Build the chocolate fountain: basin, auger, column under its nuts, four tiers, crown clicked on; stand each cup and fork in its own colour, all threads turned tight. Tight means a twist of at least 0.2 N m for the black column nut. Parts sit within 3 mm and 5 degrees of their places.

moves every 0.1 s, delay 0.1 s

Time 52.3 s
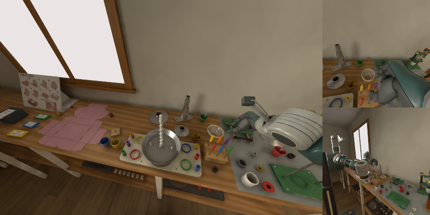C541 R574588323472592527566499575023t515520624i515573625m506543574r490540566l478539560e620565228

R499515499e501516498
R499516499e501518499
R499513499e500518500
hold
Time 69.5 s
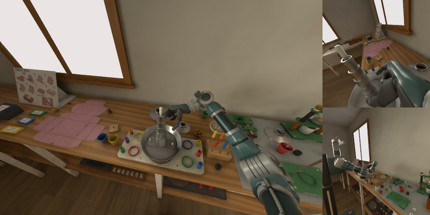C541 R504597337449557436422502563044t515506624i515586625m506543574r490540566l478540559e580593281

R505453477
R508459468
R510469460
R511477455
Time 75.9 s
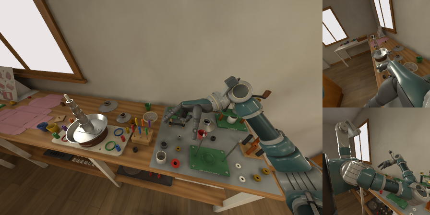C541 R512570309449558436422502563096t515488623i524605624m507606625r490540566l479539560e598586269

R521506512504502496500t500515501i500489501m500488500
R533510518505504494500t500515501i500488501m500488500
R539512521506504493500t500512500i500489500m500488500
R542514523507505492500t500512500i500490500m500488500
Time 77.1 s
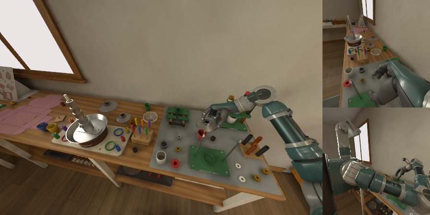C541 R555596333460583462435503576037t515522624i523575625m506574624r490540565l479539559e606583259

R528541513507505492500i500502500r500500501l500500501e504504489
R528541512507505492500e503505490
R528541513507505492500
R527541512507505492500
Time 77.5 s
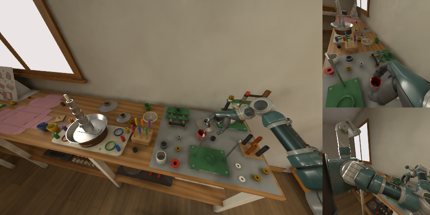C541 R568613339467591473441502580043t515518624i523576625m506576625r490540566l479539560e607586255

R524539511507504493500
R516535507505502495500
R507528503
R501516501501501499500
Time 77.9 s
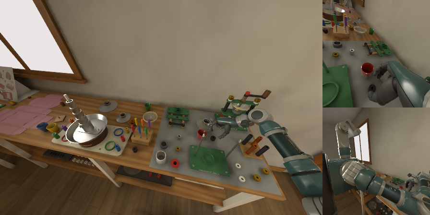C541 R577629344473595482444500583043t515518625i523576625m506576625r490540566l479539560e606590252

hold
hold
hold
hold
hold
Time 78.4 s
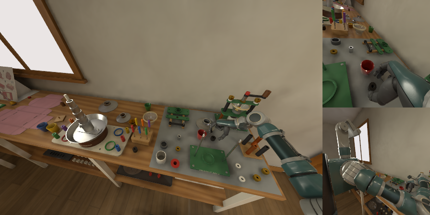C541 R577632344474595482445500584043t515518625i523576625m506576625r490540566l479539560e605592252

R498498499
R498498500
hold
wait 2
R499507499t500506500i500495500m500495500
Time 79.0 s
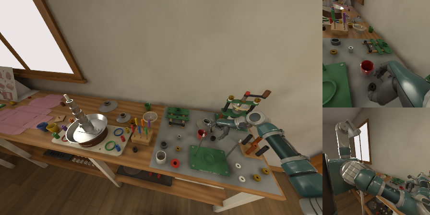C541 R577631344474595482445500584043t515518625i523576625m506576625r490540566l479539560e605591252

R500514500
R500518500t500506500i500495500m500495500
R499516499t500505500i500495500m500495500
R499513498t500504500i500496500m500495500
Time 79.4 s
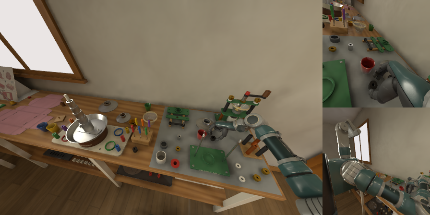C541 R577637344473595482445500583032t515524625i523571625m506571625r490540566l479539560e604593252

R499508499t500504500i500495500m500495500
Rt499505500i500495500m500495500
Rt499505500i500495500m500495500
Rt499500500i500495500m500499500
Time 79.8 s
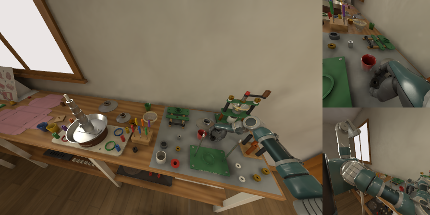C541 R577640344473595482445500584022t515528625i523565625m506565626r490540566l479539560e603595252

Rt500504499i500499500m500498499
Rt501510497i500498499m500496498r500500498l500500498
Rt502515495i499496498m500494497r500500497l501500497
R499498499t502514496i499494498r500500497
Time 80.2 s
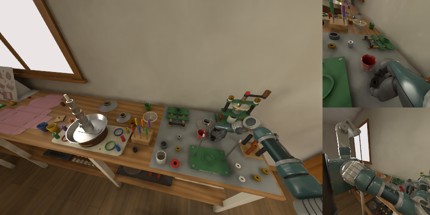C541 R577640344474595482445500584020t515529624i524564626m507564626r490540565l478539559e603595252

R499488499i499493498m499492497r500500497l501501497
R499476499t501512497r500500497
R499463500r500500497l500500498
R499454500m500493498r500500497l500500498e508482505
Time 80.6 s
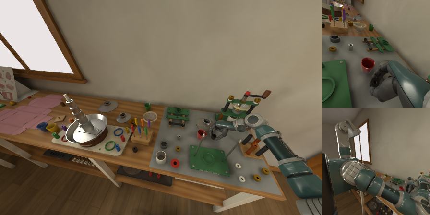C541 R577632344474595482445500584019t516529624i524564625m506564625r490540561l479540555e605592252

R499449500e508479506
R498448499r500501497l500501498
R499447499
R498447499
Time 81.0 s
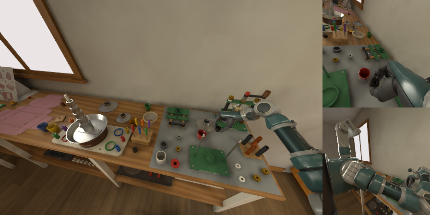C541 R577614344474595482445500584019t516529624i524564625m506564625r490540558l479540553e607586253

R499448499r499501499l500501499
R499452499
R499460500
R498471500r500501499l500500499
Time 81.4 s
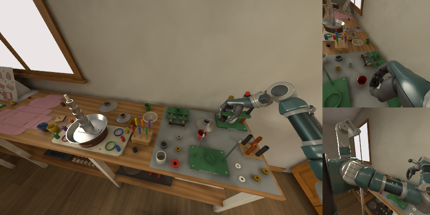C541 R577593344474595482445500584019t516529624i524564625m506564626r490541557l478542552e609578257

R498484499
hold
hold
hold
hold
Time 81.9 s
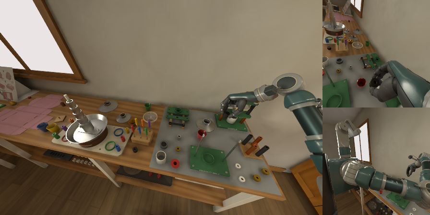C541 R577588344474595482445500583019t516529624i524564625m506564626r490542556l478541551e609575259

hold
R498501499
hold
R499500499
hold
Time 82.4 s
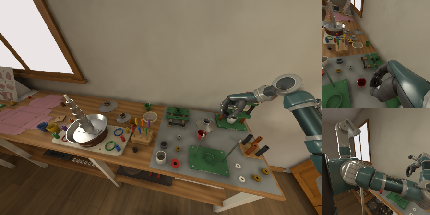C541 R577588344474595482445500583019t516529624i524564625m506564626r490542556l478541551e609576259

hold
B500501500
B499505500
B497512500
B494522500
B491532500
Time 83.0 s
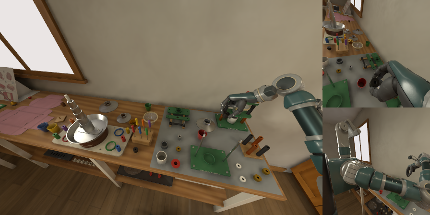C541 R577588344473595482445500584019t516529624i524564625m506564626r490542556l478541551e608576259

B489540500
B487547500
B485554499
B484560499
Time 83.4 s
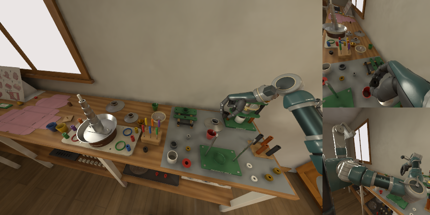C541 R576588344474595482445500583019t516529624i524564625m506564626r490542556l478541551e608576259

B483564499
B482567500
B481570500
B481571500
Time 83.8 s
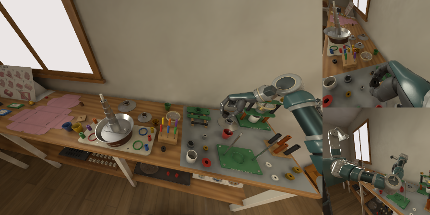C541 R577588344474595482445500583019t516529624i524564625m506564626r490542556l478541551e608576259

B481570499
B482568499
B482566499
B483562500
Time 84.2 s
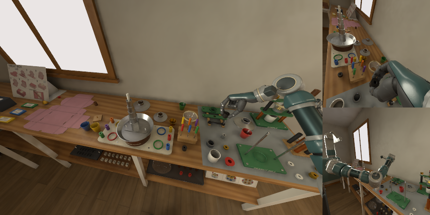C541 R577588344474595482445500583019t516529624i524564625m506564626r490542556l478541551e609576259

B484557500
B486551500
B488544500
B491536500
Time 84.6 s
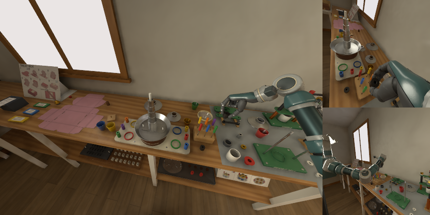C541 R578588344474595482445500583019t516529624i524564625m506564626r490542556l478541551e609576259

B493527500
B495518499
B497509499
hold
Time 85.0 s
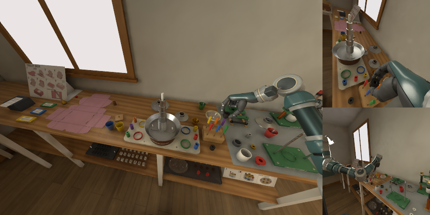C541 R578588344474595482445500583019t516529624i524564625m506564626r490542556l478541551e610576259

hold
hold
hold
hold
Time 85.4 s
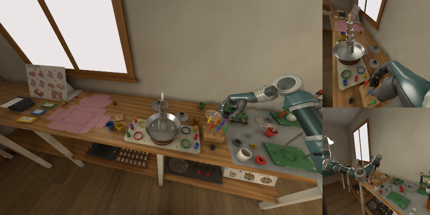C541 R577588344473595482445500584019t516529624i524564625m506564626r490542556l478541551e608576259

hold
hold
hold
R486503501500501500500
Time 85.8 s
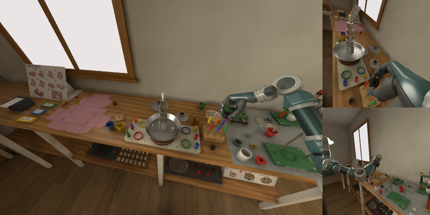C541 R577588344474595482445500583019t516529624i524564625m506564626r490542556l478541551e609576259

R472508502500503500500
R458513504500505500500
R451515505500506500500
R447517505500506500500
